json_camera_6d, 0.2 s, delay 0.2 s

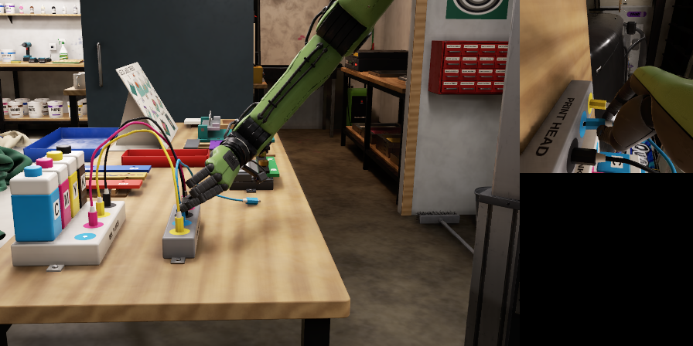R -139 60 1057, -79 60 -13, 22 7 -97, 0, tips 16 42 122, 15 66 127, 6 44 69, -11 41 62. Base. Camera 388, 1 -97 -24
{"arm": {"position": [-0.139, 0.060, 1.057], "rotation": [0.577, 0.796, 0.183, 0.215, 0.068, -0.974], "gripper": 0.000, "thumb": [0.016, 0.042, 0.122], "index": [0.015, 0.066, 0.127], "middle": [0.006, 0.044, 0.069], "ring": [-0.011, 0.041, 0.062]}, "base": [0.000, 0.000, 0.000]}

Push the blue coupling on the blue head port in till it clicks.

{"arm": {"position": [-0.139, 0.062, 1.059], "rotation": [0.557, 0.771, 0.307, 0.249, 0.198, -0.948], "gripper": 0.002, "thumb": [0.015, 0.033, 0.124], "index": [0.016, 0.061, 0.125], "middle": [0.006, 0.043, 0.072], "ring": [-0.010, 0.040, 0.065]}, "base": [0.000, 0.000, 0.000]}
